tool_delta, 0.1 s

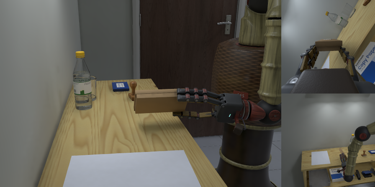R 123 292 781, -100 -8 2, -6 87 50, 75. Camera 371, 0 31 95, 100 0 0

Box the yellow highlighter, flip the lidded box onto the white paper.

R470476512495499528497
